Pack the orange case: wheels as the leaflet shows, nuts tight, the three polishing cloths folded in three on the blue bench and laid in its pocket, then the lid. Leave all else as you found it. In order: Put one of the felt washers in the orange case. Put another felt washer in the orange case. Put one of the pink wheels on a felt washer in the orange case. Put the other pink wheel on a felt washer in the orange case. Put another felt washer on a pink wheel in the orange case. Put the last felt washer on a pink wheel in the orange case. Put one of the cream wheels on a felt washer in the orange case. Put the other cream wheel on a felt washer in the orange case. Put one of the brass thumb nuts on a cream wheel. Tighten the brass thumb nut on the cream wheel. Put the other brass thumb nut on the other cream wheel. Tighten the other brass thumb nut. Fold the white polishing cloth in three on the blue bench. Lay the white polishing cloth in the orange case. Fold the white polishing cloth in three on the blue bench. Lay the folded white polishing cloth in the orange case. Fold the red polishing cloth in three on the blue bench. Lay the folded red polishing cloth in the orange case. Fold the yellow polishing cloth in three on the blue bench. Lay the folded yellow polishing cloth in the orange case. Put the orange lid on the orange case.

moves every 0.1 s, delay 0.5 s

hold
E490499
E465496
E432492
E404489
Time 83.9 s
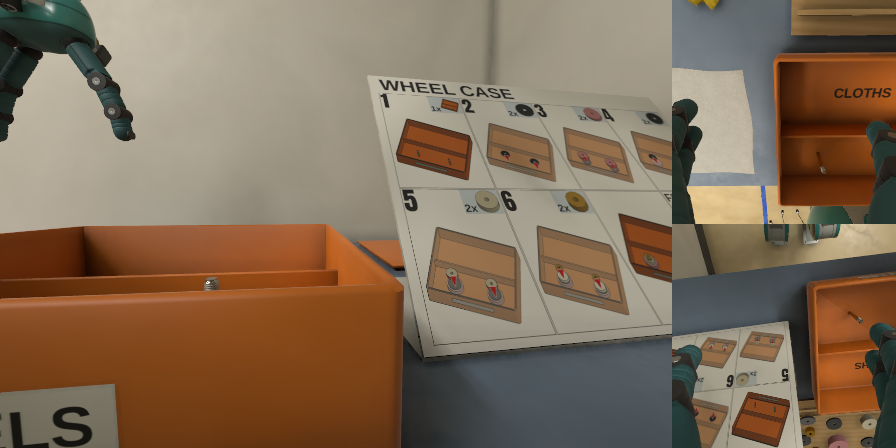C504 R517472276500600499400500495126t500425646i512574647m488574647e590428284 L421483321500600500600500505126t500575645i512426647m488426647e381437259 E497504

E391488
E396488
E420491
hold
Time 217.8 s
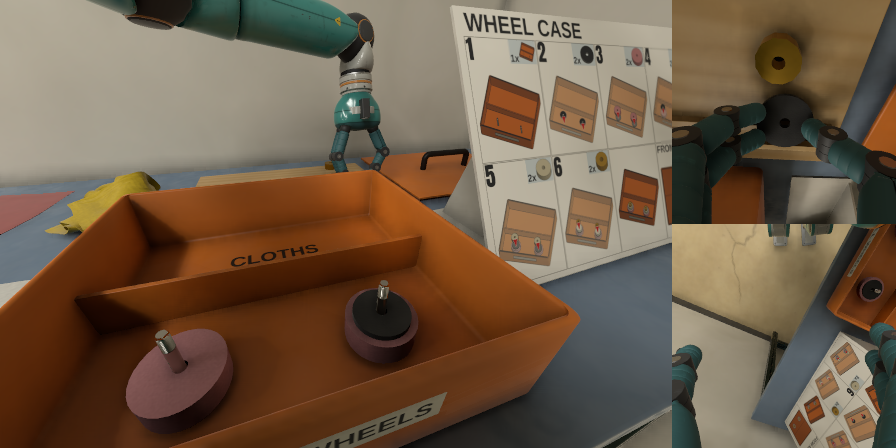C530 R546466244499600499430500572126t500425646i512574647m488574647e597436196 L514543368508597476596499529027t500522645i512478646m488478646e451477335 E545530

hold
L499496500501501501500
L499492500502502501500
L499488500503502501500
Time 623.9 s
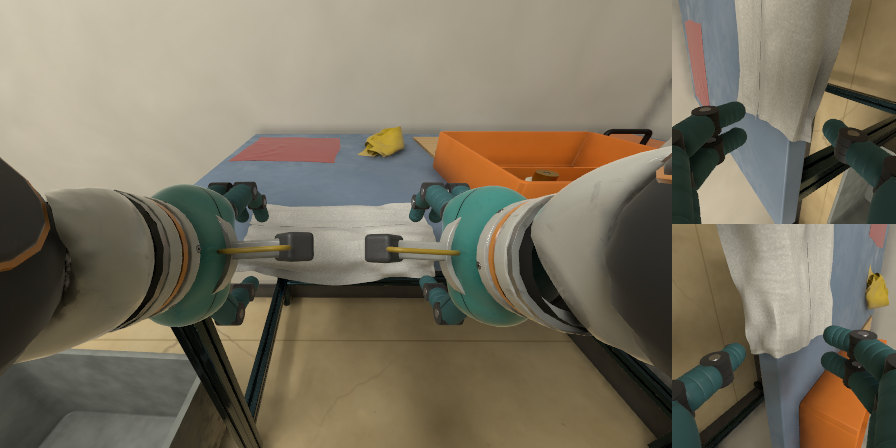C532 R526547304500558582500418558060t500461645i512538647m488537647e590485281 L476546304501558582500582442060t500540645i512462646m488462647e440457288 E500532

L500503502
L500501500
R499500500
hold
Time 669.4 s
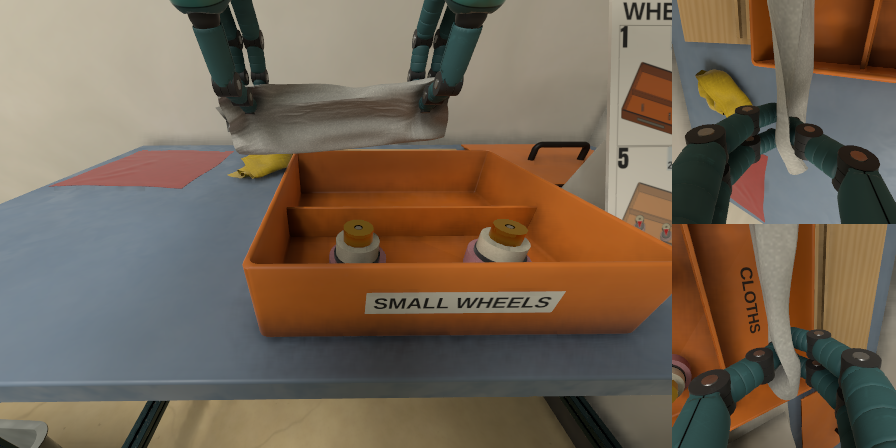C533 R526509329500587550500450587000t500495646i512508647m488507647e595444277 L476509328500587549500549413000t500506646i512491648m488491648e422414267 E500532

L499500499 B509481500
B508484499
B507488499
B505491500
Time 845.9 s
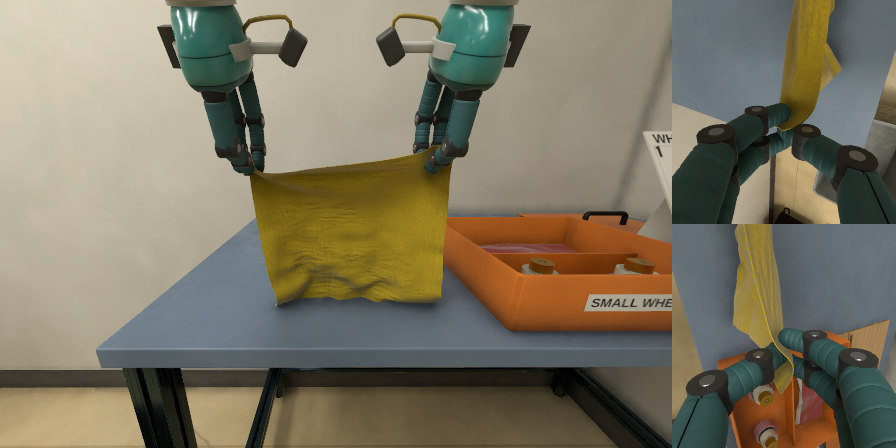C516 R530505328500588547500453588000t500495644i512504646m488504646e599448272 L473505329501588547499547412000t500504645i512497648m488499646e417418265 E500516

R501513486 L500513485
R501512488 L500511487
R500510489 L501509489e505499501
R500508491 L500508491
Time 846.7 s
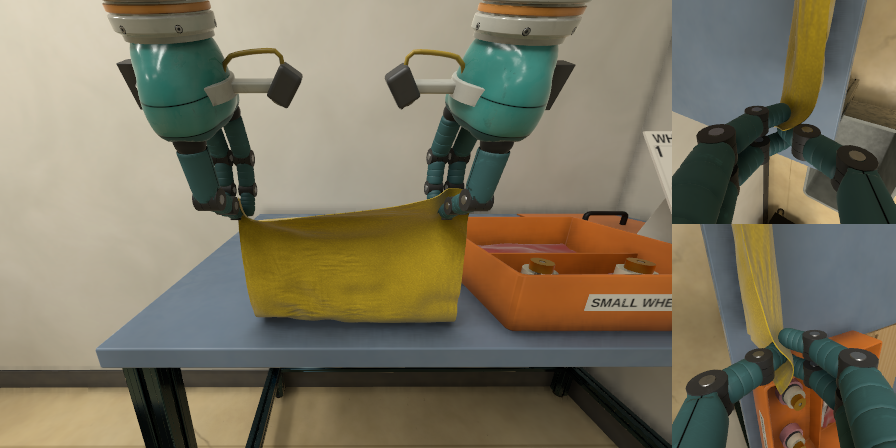C516 R530516315500588547501453588000t500495644i512504646m488504646e602453271 L473516315500588547499547412000t500504645i512497648m488499646e418418266 E500516

hold
L500500500
hold
hold
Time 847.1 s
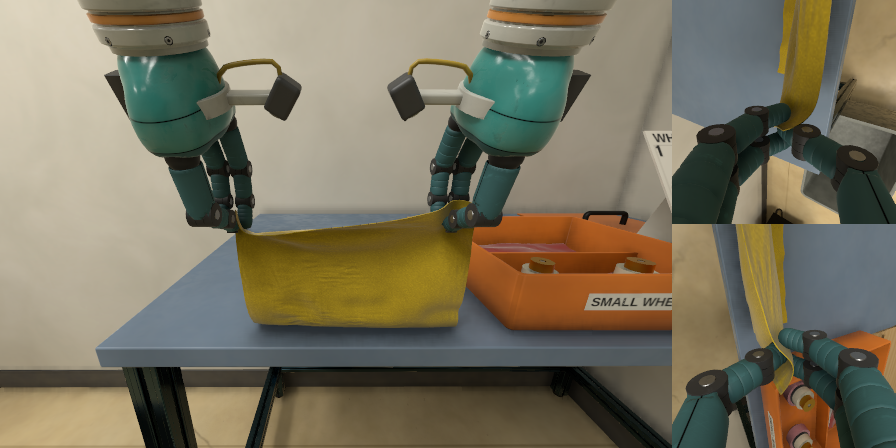C516 R530518312500588547501453588000t500495644i512504646m488504646e603453271 L473518313500588547499547412000t500504645i512497648m488499646e418418266 E500516

hold
R500501502e499497500 L500501501
R500503503 L500503503
R500504505 L500505505
R500506507 L500506507
R501507509501500500500 L500507508
R501509510 L499508510501500500500
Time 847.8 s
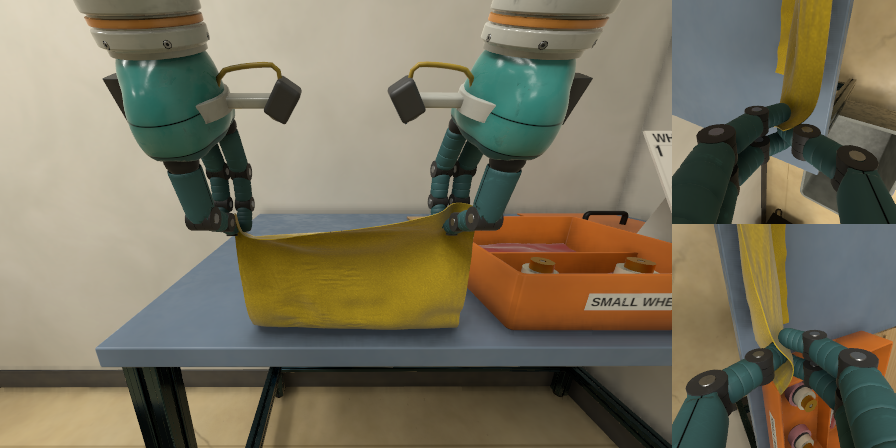C516 R530519312500588547501453588000t500495644i512504646m488504646e603453271 L473518312500589546499546411000t500504645i512497648m488499646e419418266 E500516

R500510512 L499510512
R500510513 L500511513
R500509514 L500510514
R500510514 L500509514
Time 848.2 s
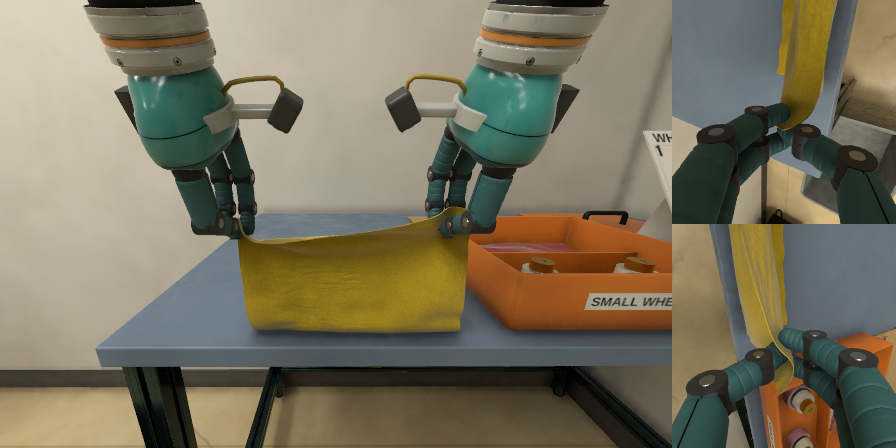C516 R530520314500589547501453589000t500495644i512504646m488504646e602454272 L473520314500589546499546411000t500504645i512497648m488499646e419420268 E500516

R500510514 L500509514
R500509514 L499510514e506507506
R500509514 L499509515
R500508515 L500508515
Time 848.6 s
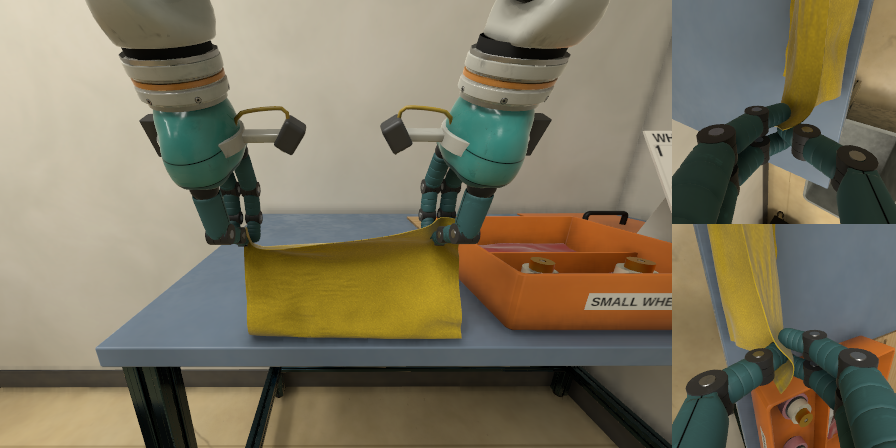C516 R530525320500588547501453588000t500495644i512504646m488504646e601458273 L473525320500588547499547412000t500504645i512497648m488499646e421425272 E500516

R500509515 L500509514
R500508515 L499508515
R501508515 L500508515
R500508514 L500509514
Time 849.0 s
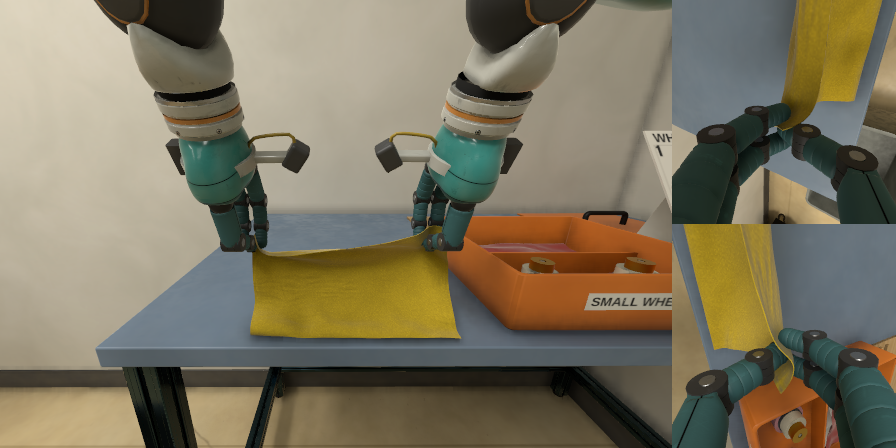C516 R530529326500588547501453588000t500495644i512504646m488504646e599461275 L473529326500588547499547412000t500504645i512497648m488499646e423428275 E500516

R500508513 L500509513
R500508511e495502504 L499509511
R500508509 L499507509
R500506508 L499506507
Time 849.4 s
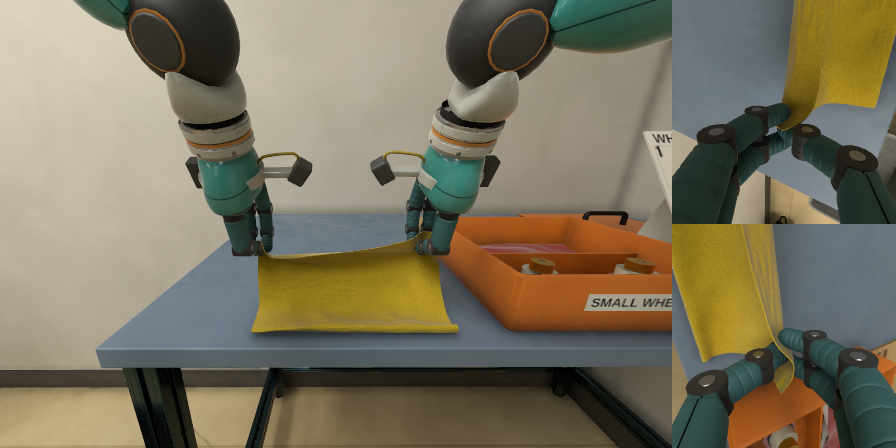C516 R531533332500588547501453588000t500495644i512504646m488504646e598463276 L473532332500588547499547412000t500504645i512497648m488499646e424431277 E500516

R500503506500500500500 L500503506
R501503504 L500503504
L500502502
hold
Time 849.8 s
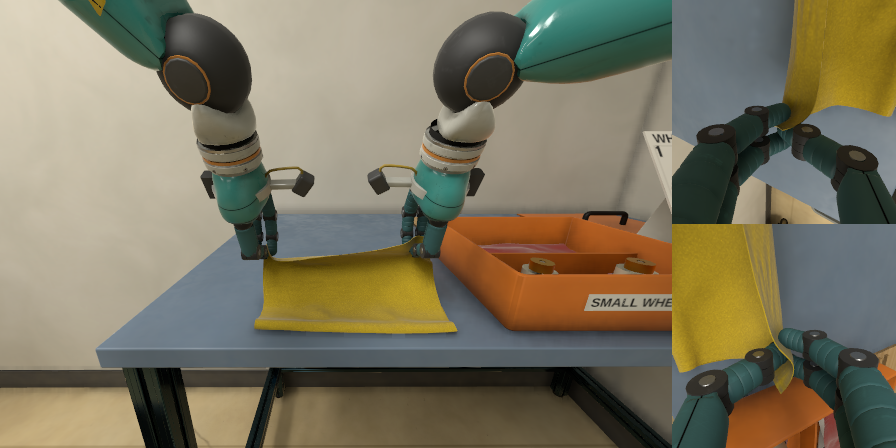C516 R531537337500588547501453588000t500495644i512504646m488504646e595465278 L473536338501588547499547412000t500504645i512497648m488499646e426436280 E500516

R500500500
hold
hold
R500501499501500500500 L500501499
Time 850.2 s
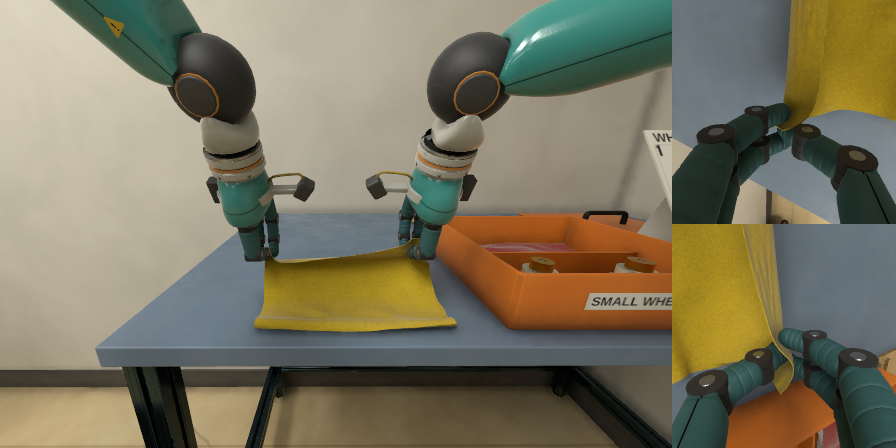C516 R530537341500588547500453588000t500495644i512504646m488504646e595465280 L473537341500588547500547412000t500504645i512497648m488499646e427436280 E500516

R500502497 L500502497501500501500e497502500
R500503494502500500500 L500503494502500501500e495505501
R500504492503500500500 L500504493503500500500e493505501
R501506491504500499500 L500506491504500500500
R501506491505500499500 L500506491505500500500
R501506491505500500500 L499505491505499500500
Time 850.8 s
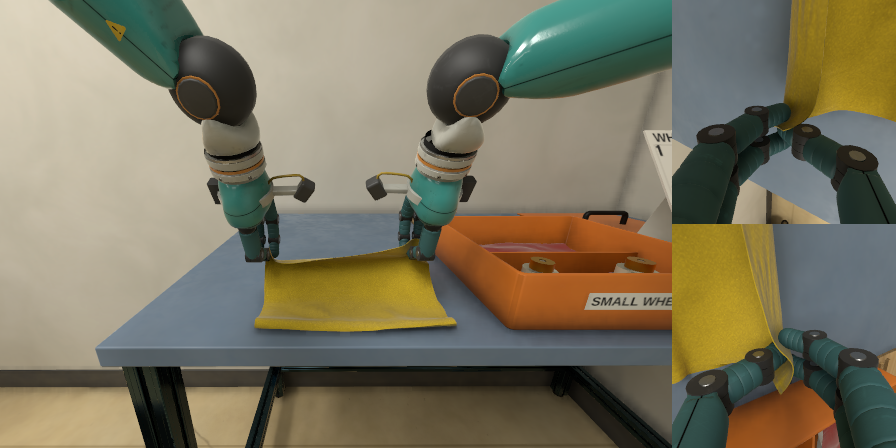C516 R530537340500588548500452588000t500495644i512504646m488504646e595465280 L473537340500588548500548412000t500504645i512497648m488499646e426437280 E500516

R500507490505500500500 L499506490505499500500
R500506490505500500500 L500506491505500500500
R500506491505500500500 L500506492506500500500
R500506492505500500500 L500506492506500500500
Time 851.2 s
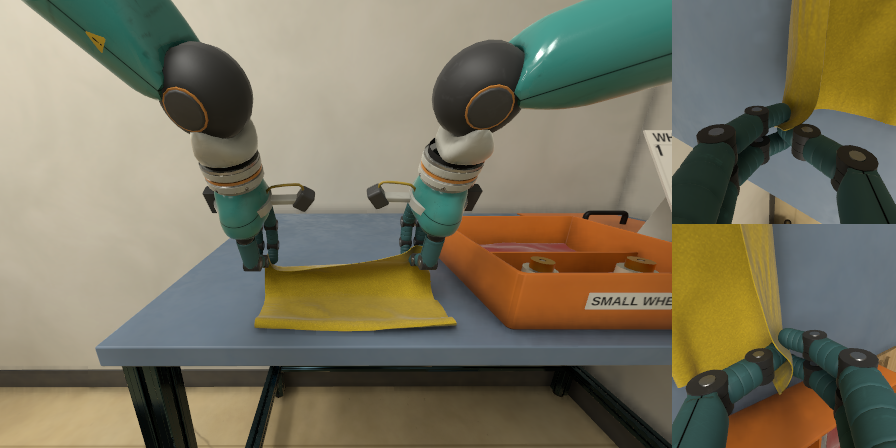C516 R530539337500586551499449586000t500495644i512504646m488504646e596466279 L473539337499586551500551414000t500504645i512497648m488499646e425438281 E500516

R501507492506500500500 L500506491505500500500
R501506492506500500500 L500506491505500500500
R500506491505501500500 L501506491505500500500
R500506491505501500500 L500506491506500500500
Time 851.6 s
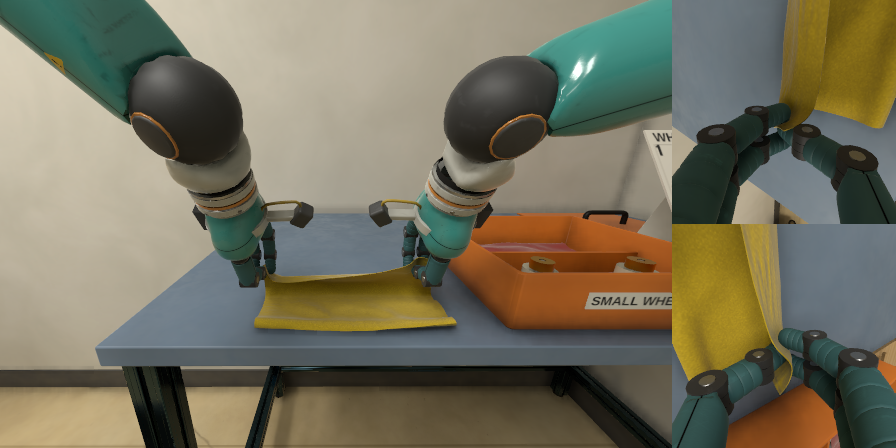C516 R530542333500581559499441581000t500495644i512504646m488504646e599469278 L473541333499581558500558419000t500504645i512497648m488499646e423441282 E500516

R500505492506500500500e499505499 L500505492506500500500
R500505492505500499500 L500505492505500500500
R500505492505500499500 L500504493505500500500
R500506493504500500500 L500506493504500500500
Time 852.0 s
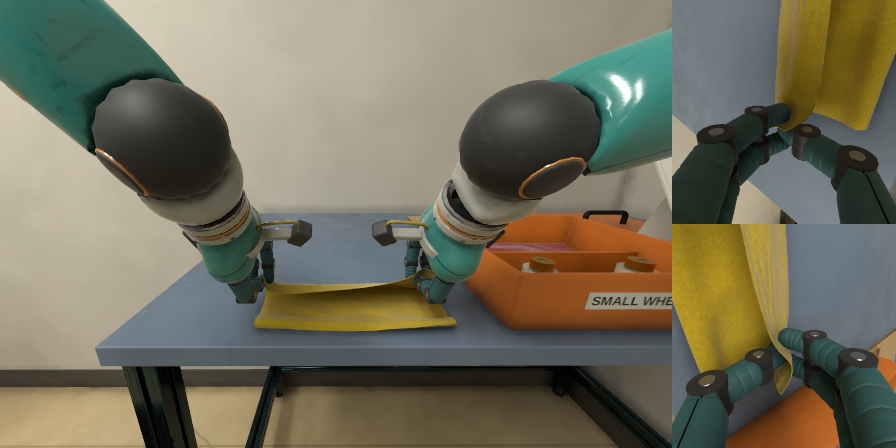C516 R531544329500576565500435576000t500495644i512504646m488504646e600473278 L473544329499576565500565424000t500504645i512497648m488499646e423446283 E500516

R500503495503500501500 L500503495503500500500
R500502496502500500500 L500502496502500500500
R501501497502500500500 L500502497
L500501499501500500500
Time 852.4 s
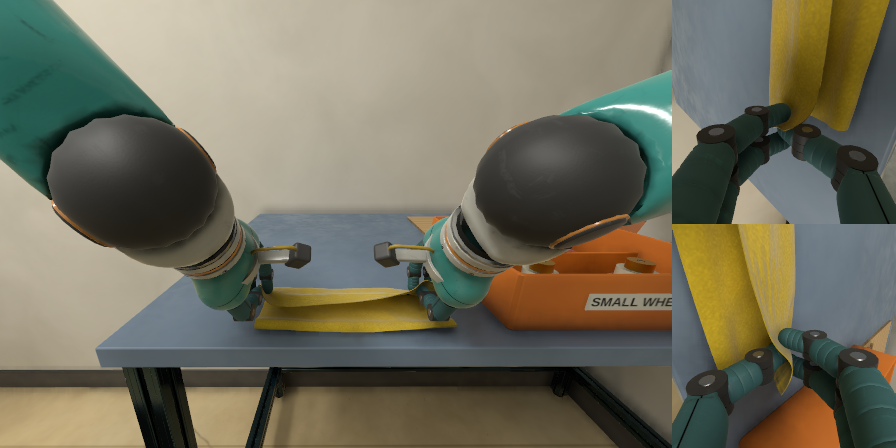C516 R530547326501571570501430571000t500495644i512504646m488504646e599477276 L473547326500571570499570429000t500504645i512497648m488499646e423450285 E500516

hold
hold
hold
Rt500513493i500490495 Lt500484491i500516491m500511494
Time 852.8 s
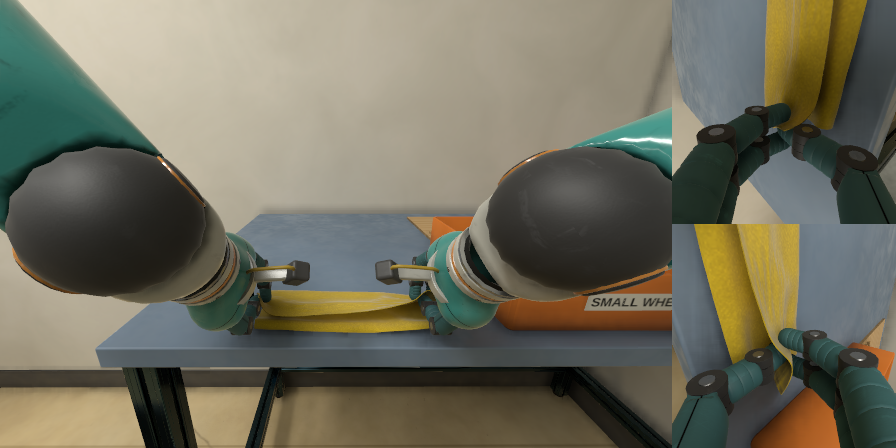C516 R530549323501568574501426568000t500495644i512504646m488504646e599480276 L473549324500568574499574432000t500504645i512497648m488499646e423454286 E500516

Rt500505496i500497497m500497497 Lt500493495i500507495m500503497
Rt500492500i500509500m500509500 L500499500t500508499i500492498m500489500
Rt500484501i500516501m500516501 Lt500518501i500483499m500481501
Rt500482502i500517502m500517502 Lt500520502i500481500m500482502
Rt500488501i500512501 Lt500515501i500485500m500487501
Rt500495500i500505500m500505500 Lt500505500i500494500
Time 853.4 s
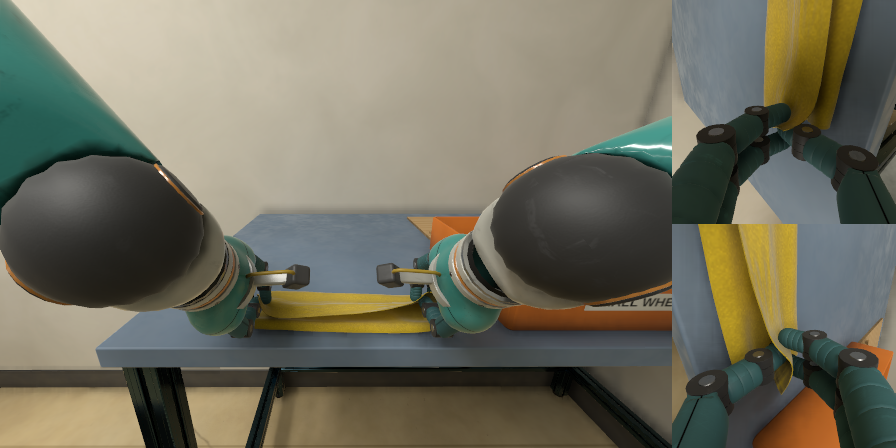C516 R531549323501567574501426567000t500495644i512504646m488504645e599481276 L473549324500567574499574433000t500504645i512497648m488499646e423454286 E500516

Rm500501500
Lt500499500
R500499500 L500499499
hold
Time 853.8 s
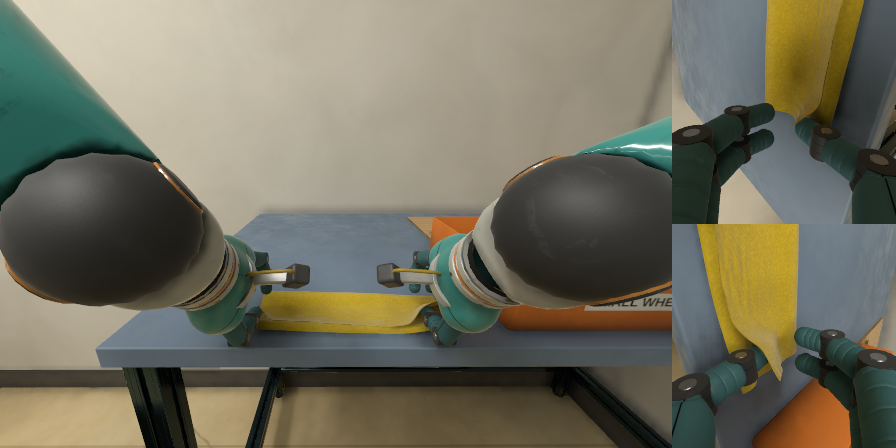C516 R531549323501567574501426567021t500480645i512518647m488518646e599481276 L473549324500567574499574433020t500520646i512482646m488483647e423454286 E500516

R500498499 L500498499
L500498499
R500498500500500499500 L500498499
R500498500
L500499500
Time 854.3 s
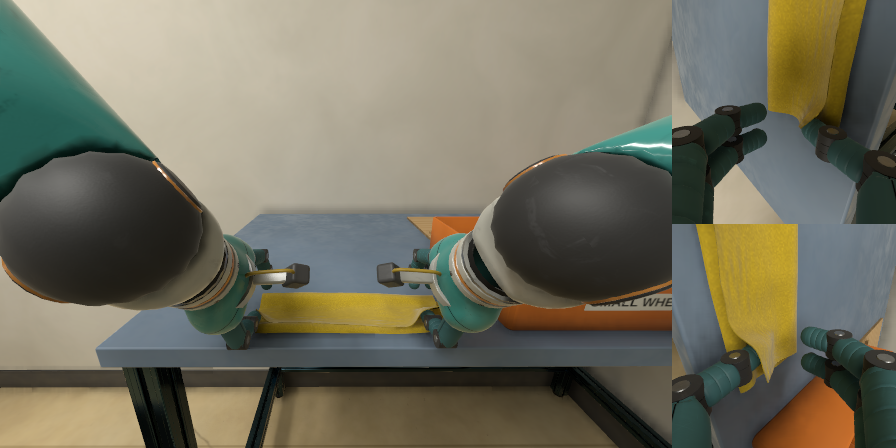C516 R531549323501567574501426567027t500477645i512521646m488521646e599480276 L473549323500567574499574433027t500523646i512479646m488479646e423454286 E500516

L500499500
hold
hold
hold
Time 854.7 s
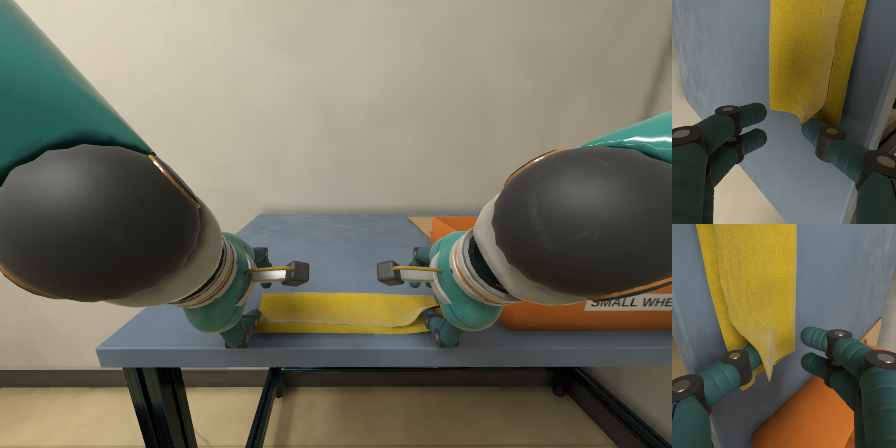C516 R531549323501567574500426567027t500477645i512521646m488521646e599480276 L473548323500567574499574433027t500523646i512479646m488479646e423453286 E500516

R500499498 L500500498
R500499495 L500500495
R500499493 L500499493
R500499491 L500499491
R500499489500499501500 L500499489e503499501
R500499488 L501499488500500499500e503498501
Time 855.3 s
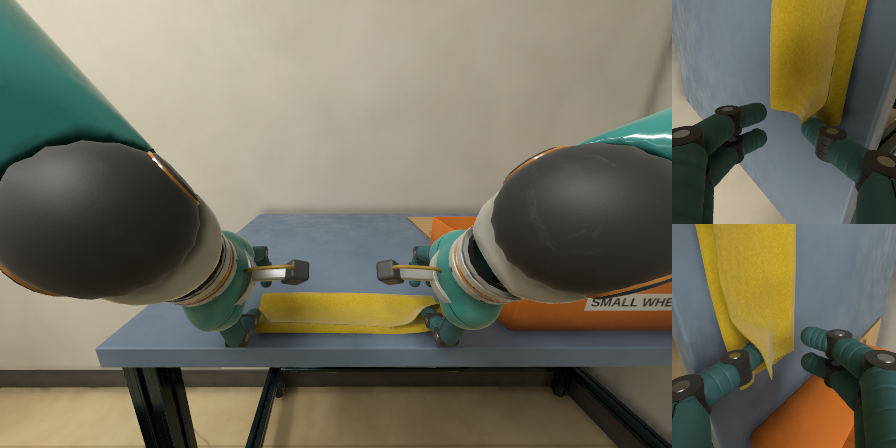C516 R531548323501567574500426567027t500477645i512521646m488521646e599480276 L473548323500567574499574433027t500523646i512479646m488479646e423453285 E500516

R500498488499500500500 L501498489499500499500
R499496490497500500500 L501496491498500500500
R500495493495500500500 L501495493495500500500
R500494495493500500500e501486500 L503493495493500500500
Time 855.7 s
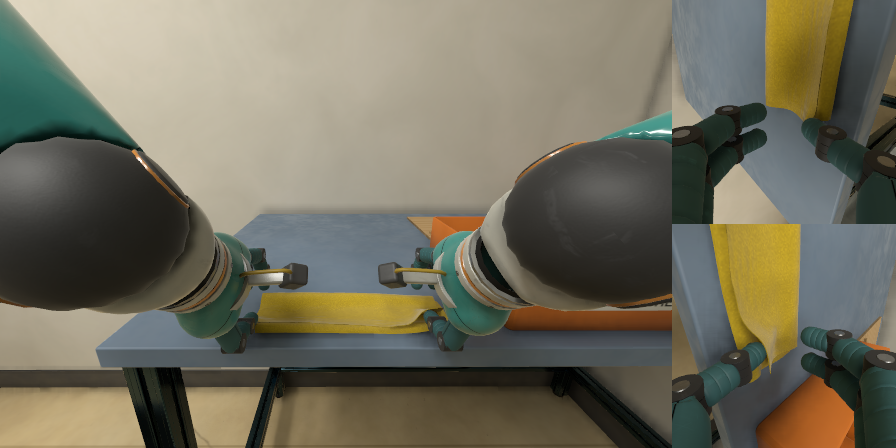C516 R531548320501567574500426567027t500477645i512521646m488521646e599480276 L473548320500567574499574433027t500523646i512479646m488479646e423453285 E500516

R500493496492500500500 L503492496492500500500
R501493496491500500500 L503493496492500500500
R501494497491500500500 L502494498491500501500
R500493500491500500500 L503493501491500501500
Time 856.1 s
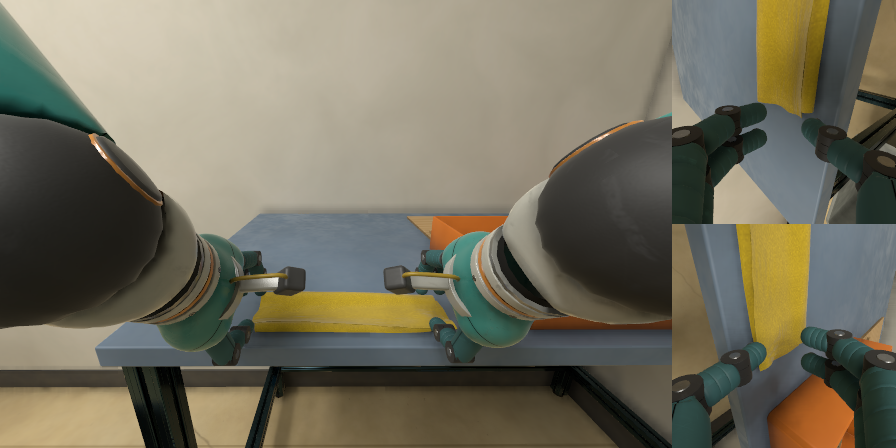C516 R530545315499568573499427568027t500477645i512521646m488521646e601478277 L473545315500568573501573432027t500523646i512479646m488479646e424450284 E500516

R500493503492500500500 L503493503492500500500
R500494503492500500500 L503494504492500500500
R500494504491500500500 L502494504491500500500
R499494505491500500500 L502494504491500500500
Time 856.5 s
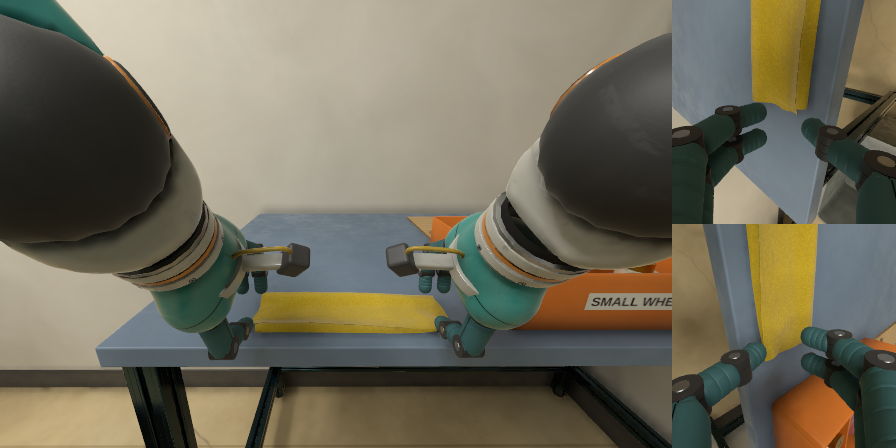C516 R531544312500577563500437577027t500477645i512521646m488521646e602473275 L474543312501577564500564423027t500523646i512479646m488479646e422444283 E500516

R500494505492500500500 L503494504491500500500e503489495
R500494504492500500500 L503495504492500500500e504490496
R500494504492500500500 L503494505492500500500e503492497
R500495504491500500500 L502496505491500500500e502495498
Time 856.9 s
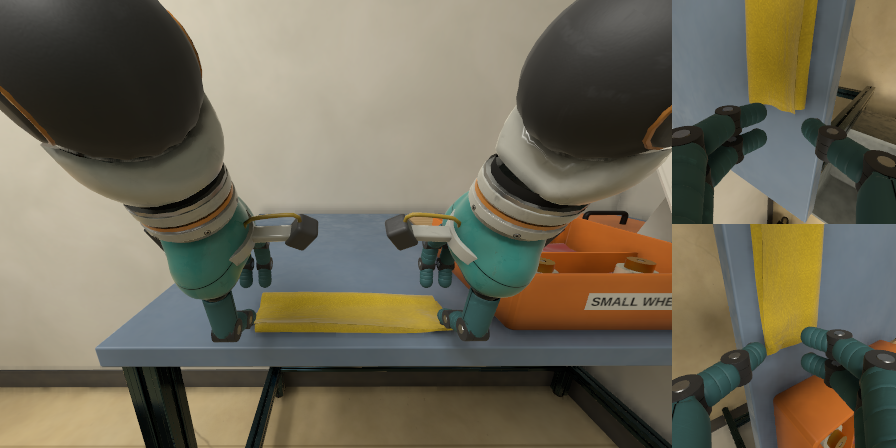C516 R531539313499585553499447585027t500477645i512521646m488521646e603467276 L476539313499585553500553415027t500523646i512479646m488479646e422437279 E500516

R500494505491500500500 L502494505491500500500
R499494505492500500500 L503493504492500500500
R499496505492500500500 L503496504492500500500
R500496506492500500500 L502497506491500500500
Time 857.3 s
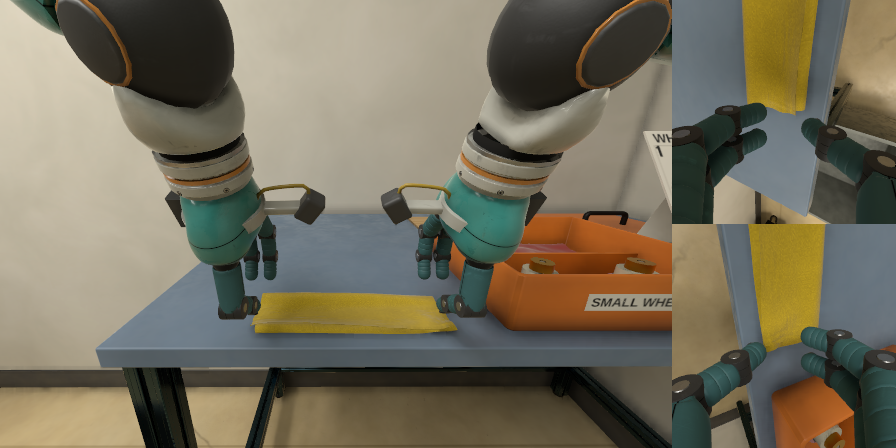C516 R531539315500591542501458591027t500477645i512521646m488521646e601465274 L477538315500591542499542409027t500523646i512479646m488479646e423435279 E500516

R500497507491500500500e493496504 L502498508491500500500
R500498509491500500500 L502499509492500500500
R500499510492500500500 L502500509492500500500
R500500509493500500500 L502500509492500500500e504509505
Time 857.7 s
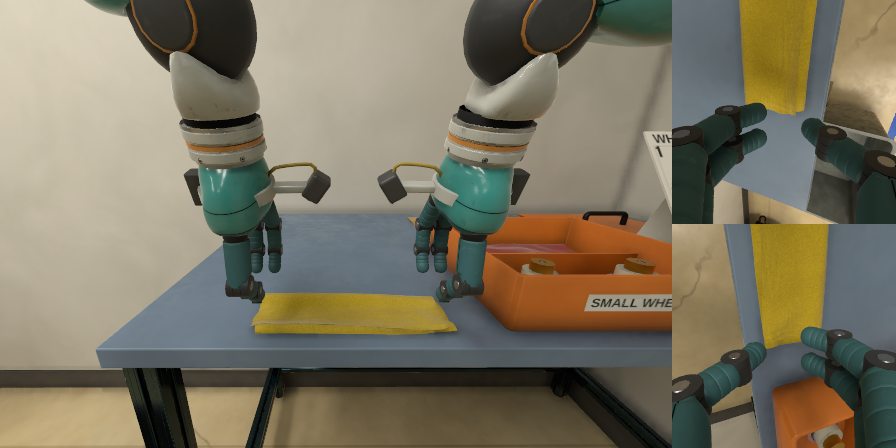C516 R531537316500595531501469595027t500477645i512521646m488521646e600464275 L478536317500595532500532405027t500523646i512479646m488479646e423434278 E500516

R499500508493500500500 L502500508493500500500e505508505
R499500507494500500500 L502500507494500500500e504508504
R500500506495500500500 L501500506495500500500
R500500505495500500500 L501499506495500500500
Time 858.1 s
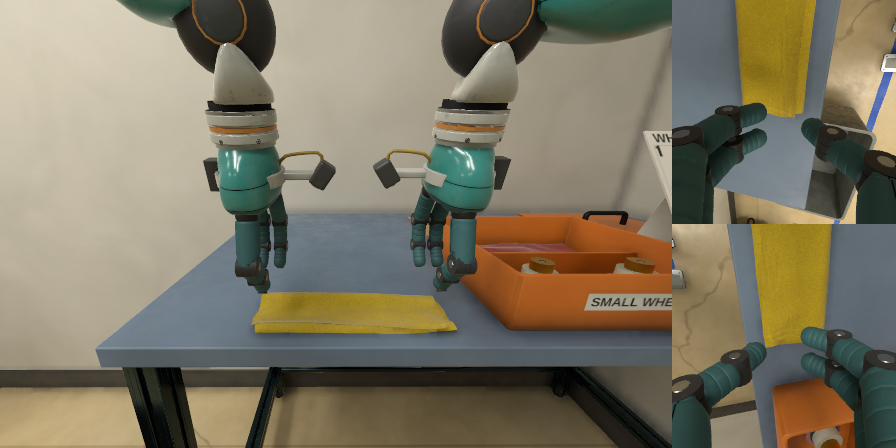C516 R531535320500599517501483599027t500477645i512521646m488521646e596463277 L479535320500598518500518402027t500522646i512479646m488479646e424438281 E500516

R500501504496500500500 L501501504496500500500
R500500504497500500500 L501501504497500499500
R500500503498500500500 L500500503497500500500
R500500502498500500500 L500500502
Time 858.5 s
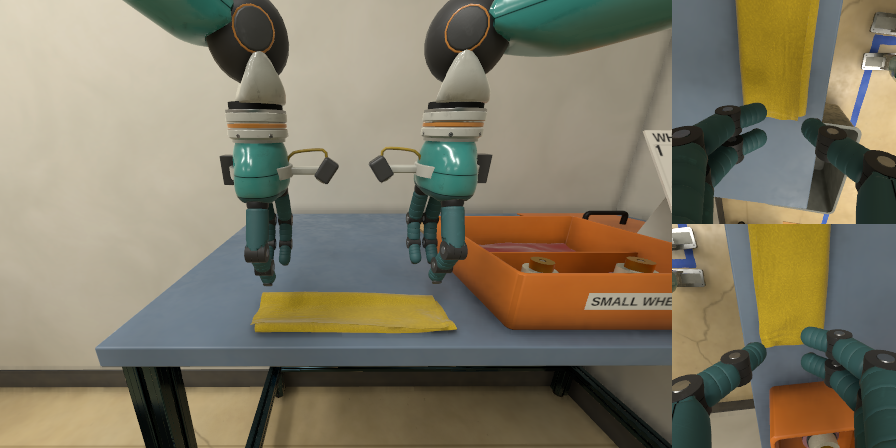C516 R530533324500600507500493600027t500477645i512521646m488521646e593462280 L480533324500600507501507400027t500522646i512479646m488479646e426440282 E500516

hold
R500500501
hold
hold
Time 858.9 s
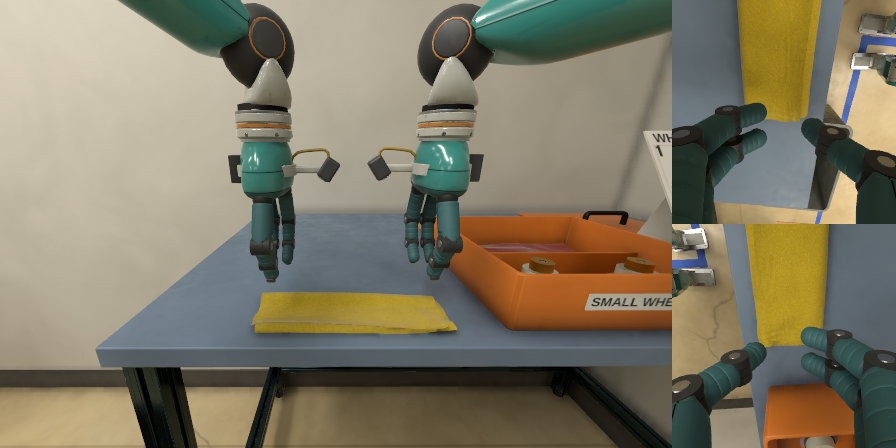C516 R531535325500600502501498600027t500477645i512521646m488521646e591465280 L481535325500600502499502400027t500522646i512479646m488479646e427444284 E500516

R500503500 L500504501
R501507501 L501507501
R501513502 L501512501
R501516502 L500515502
R500517501 L500518502
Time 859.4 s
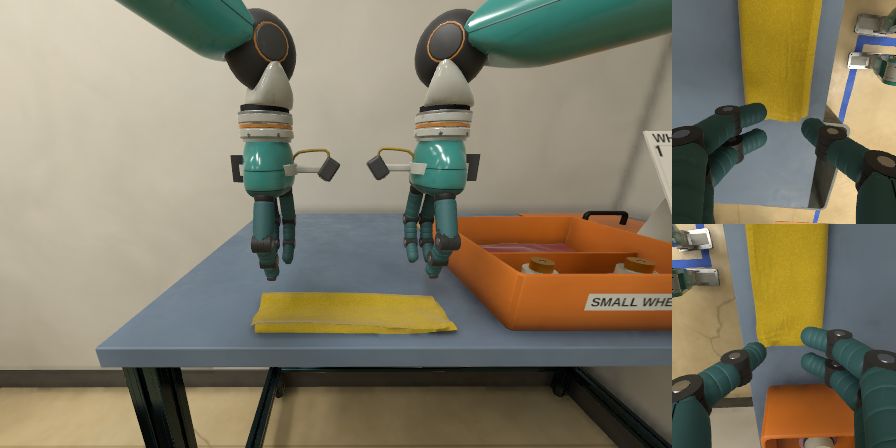C516 R530535325500600500501500600027t500477645i512521646m488521646e590465281 L481535326500600500499500400027t500522646i512479646m488479646e427445284 E500516

R500517502 L500517502499500499500
R500517502 L500517502
R501516502500500499500 L501517502
R501513502 L501513502
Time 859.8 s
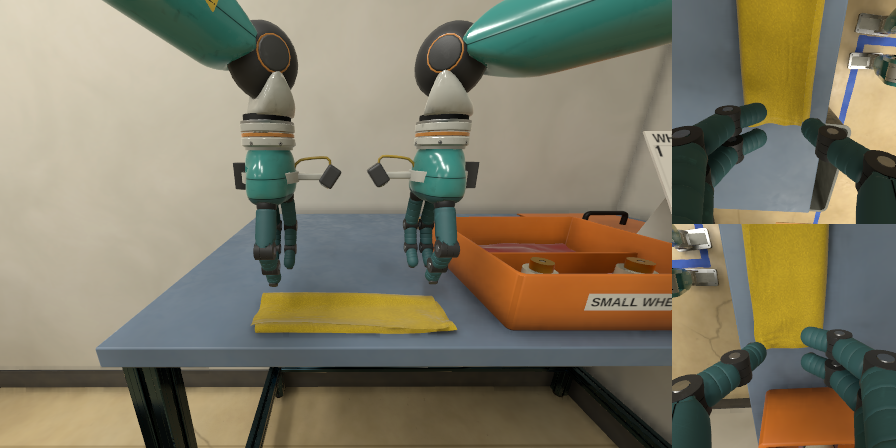C516 R531538326499600500501500600027t500477645i512521646m488521646e589467281 L481538326500600501499501400027t500522646i512479646m488479646e428447285 E500516

R500509501e498501501 L500509501
hold
R500501500
L500500500
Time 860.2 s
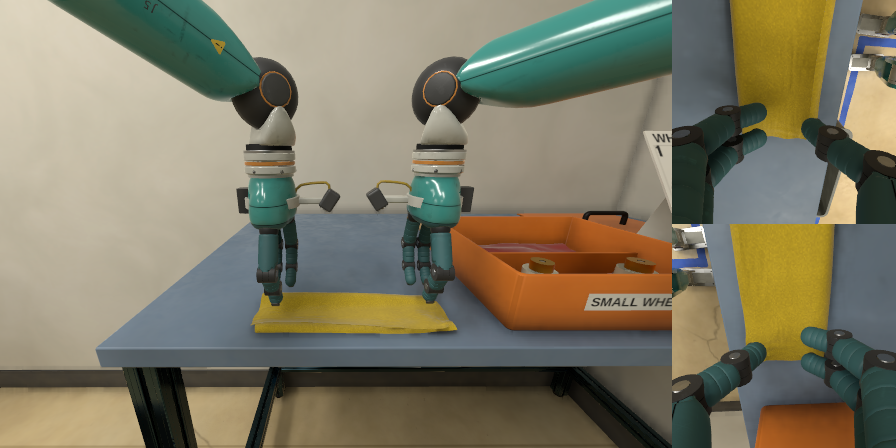C516 R531547327500600500501500600027t500477645i512521646m488521646e588472282 L481546327501600499499499400027t500522646i512479646m488479646e429454287 E500516

hold
hold
hold
hold
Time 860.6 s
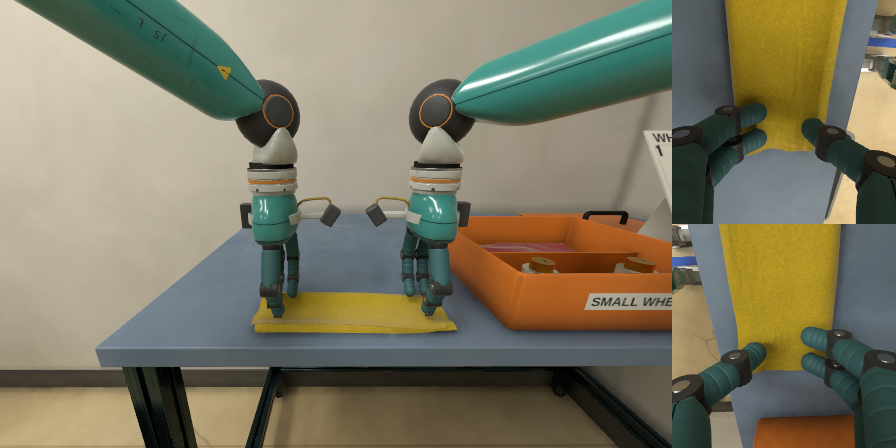C516 R531550327500600500501500600027t500477645i512521646m488521646e588472282 L481550327501600500499500400027t500522646i512479646m488479646e430455287 E500516

R500501500 L500501500
R500502500
R500503500 L500501500
L500501500
R500502500
R500502500 L500501500
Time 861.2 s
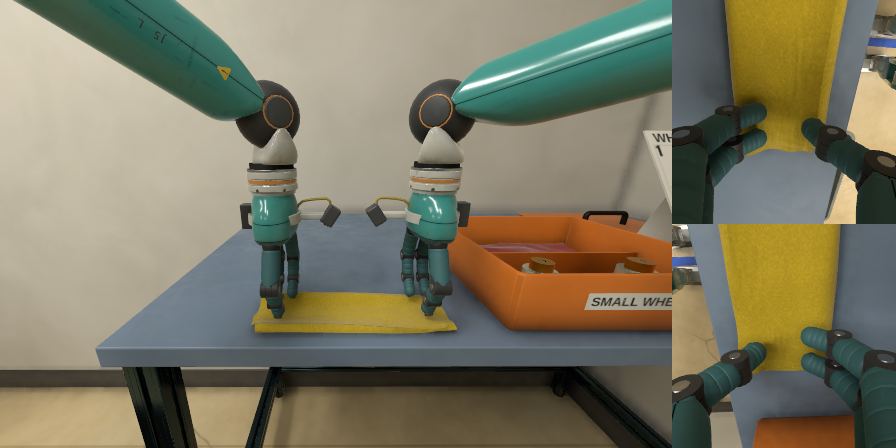C516 R531550327500600500501500600027t500477645i512521646m488521646e588473282 L481550328501600500499500400027t500522646i512479646m488479646e430455287 E500516

R500502500 L500501500
R500502500 L500501500
R500502500 L500501500
R500502500 L500501500
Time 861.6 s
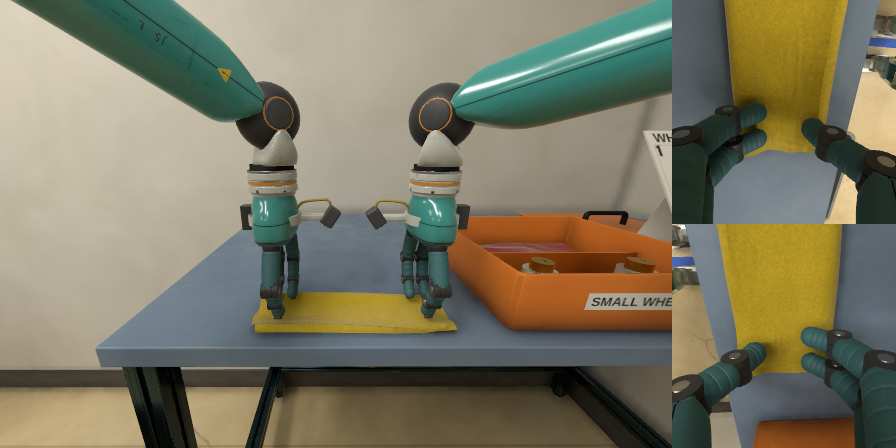C516 R531551327500600500501500600027t500477645i512521646m488521646e588473282 L481550328501600500499500400027t500522646i512479646m488479646e430455287 E500516

R500502500 L500501500
R500502500 L500501500
R500502500 L500501500
R500503499 L500501500
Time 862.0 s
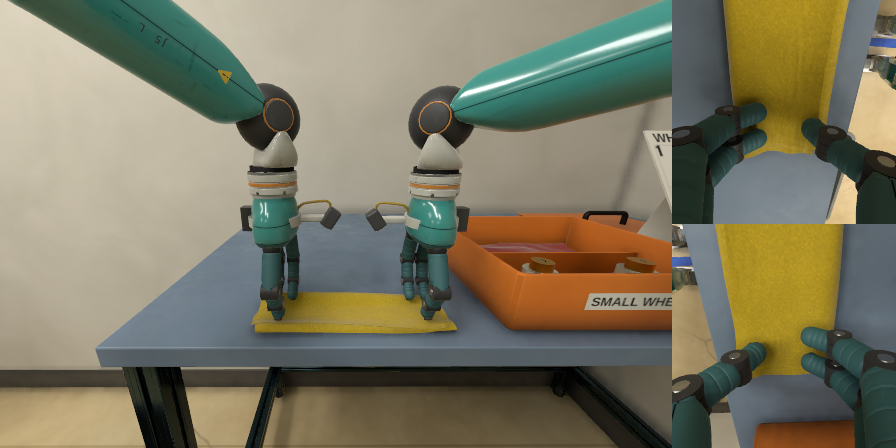C516 R531552327500600500501500600027t500477645i512521646m488521646e587474282 L481550328501600500499500400027t500522646i512479646m488479646e430456287 E500516

L500501499
R500502498 L500501498
R500502497 L500501497
R501503495 L500501496
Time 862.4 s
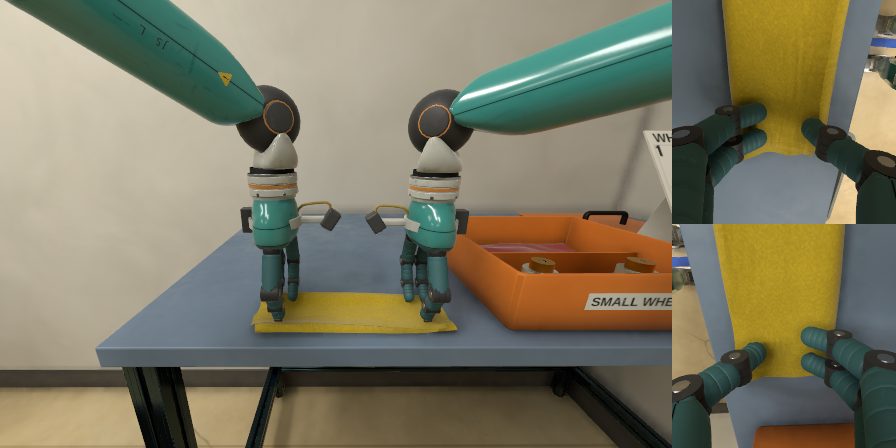C516 R531553327500600500501500600027t500477645i512521646m488521646e587474282 L481551328501600500499500400027t500522646i512479646m488479646e430456287 E500516

R501503494 L500501494
R501502493 L500500494
R500502493t500500501 L500500494
R500503493 L500501494
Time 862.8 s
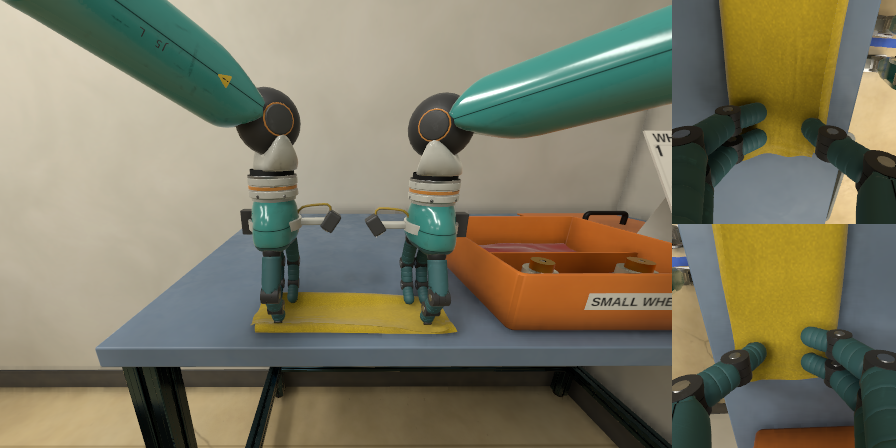C516 R531554327500600500501500600027t500477645i512521646m488521646e587474282 L481551327500600500499500400027t500522646i512479646m488479646e430456287 E500516

R500502493 L500501494
R501502493 L501501494
R501502493i500500501 L501500494
R501502493 L500500495
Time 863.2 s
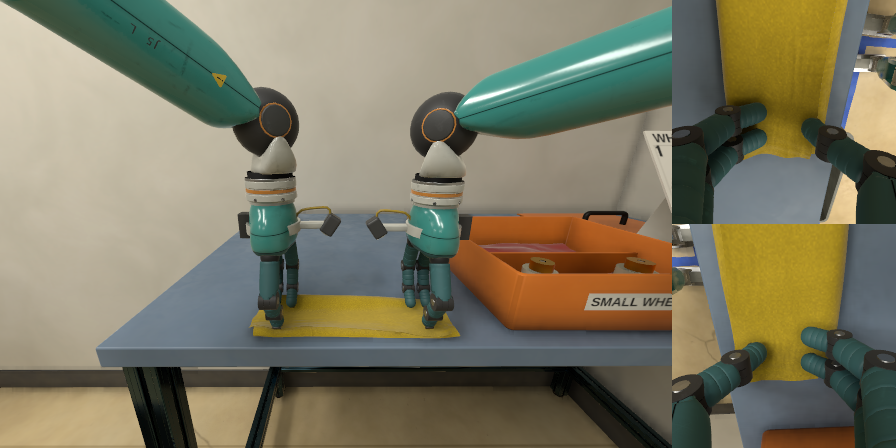C516 R531554324500600500501500600026t500478645i512521646m488521646e589474281 L481552325501600500499500400027t500522646i512479646m488479646e429455287 E500516

R500502493t500498501 L500500495
R500502493m500500501 L500501495
R500502494 L500501495
R500502495t500498500i500499500 L500501496
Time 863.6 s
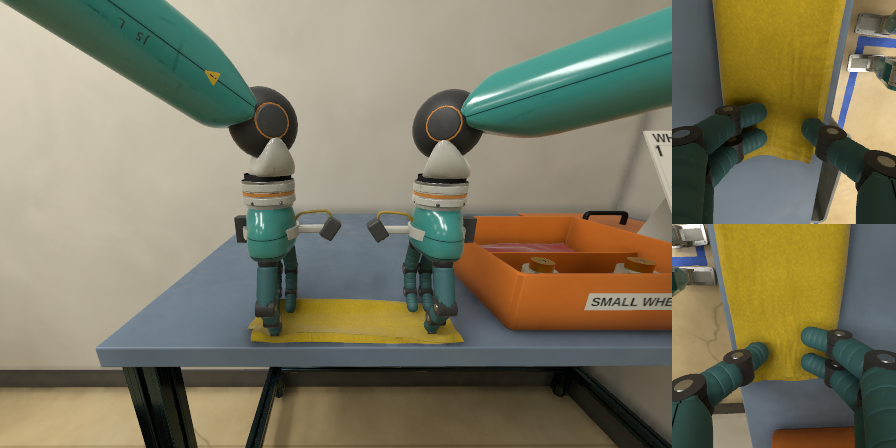C516 R531554322500600500501500600025t500479645i512521646m488521646e590474281 L481552322501600499499499400027t500522646i512479646m488479646e428455287 E500516

L500501497
R501502498
hold
Ri500500499 L500501500
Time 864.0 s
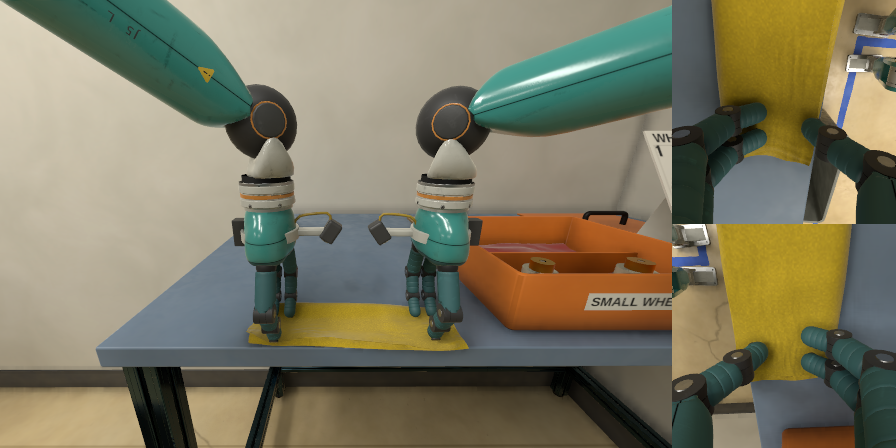C516 R531553319500600500501500600026t500479646i512521647m488521647e592474280 L481553319501600500499500400027t500522646i512479646m488479646e428454287 E500516

hold
hold
R500499499500500500500 L500498499501501501500
R500495499501500500500m500500499 L500495499m500500501
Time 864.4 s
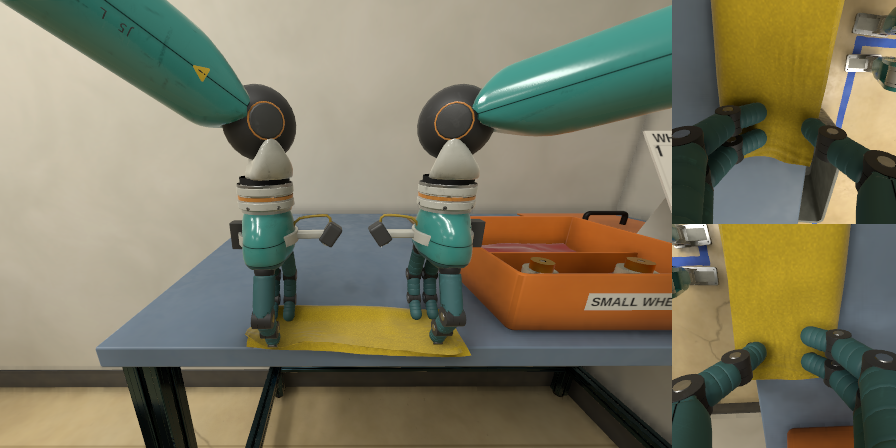C516 R531553318500600500501500600027t500477646i512521647m488521647e592474280 L481553318501600500499500400026t500522646i512479646m488479646e427453287 E500516

R500491499t500501500 L500491500502500500500
R500489500502501500500 L500489500502500500500
R500490499 L500490500502500500500
R500492499501500500500 L500492500m500500499
L500496500501500500500
